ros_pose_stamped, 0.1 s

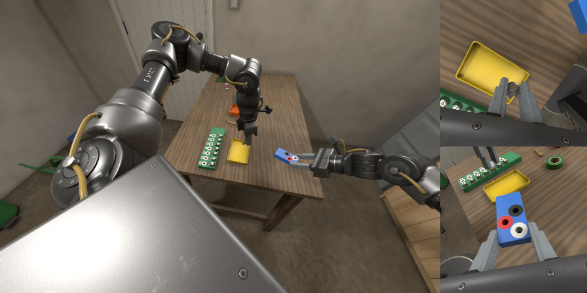R 577 102 118, -11 81 -57, 99 12 -1, 44. L 523 303 124, 6 -11 -99, -64 -77 5, 18. Camera 106 56 611, 47 47 -75, 71 -70 0
right_pose: {position: {x: 0.5771, y: 0.1024, z: 0.1177}, orientation: {x: -0.588, y: -0.663, z: -0.304, w: 0.349}}
right_gripper: {position: 0.0444}
left_pose: {position: {x: 0.5227, y: 0.3034, z: 0.1243}, orientation: {x: 0.940, y: -0.336, z: 0.048, w: 0.042}}
left_gripper: {position: 0.0178}

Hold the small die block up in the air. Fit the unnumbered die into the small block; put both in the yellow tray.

right_pose: {position: {x: 0.5770, y: 0.1024, z: 0.1180}, orientation: {x: -0.588, y: -0.663, z: -0.305, w: 0.349}}
right_gripper: {position: 0.0345}
left_pose: {position: {x: 0.5267, y: 0.2893, z: 0.1449}, orientation: {x: 0.927, y: -0.344, z: 0.126, w: 0.077}}
left_gripper: {position: 0.0000}
